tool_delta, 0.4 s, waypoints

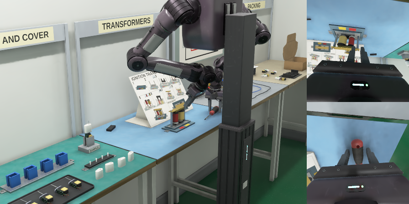R 357 757 2309, 0 100 0, 88 0 -48, 52. L 166 618 1981, -45 83 33, -60 0 -80, 15. Base. Camera 774, 0 29 96, 100 1 0

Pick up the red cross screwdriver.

R500501503500501499460 L500500500500500500500 B500500500
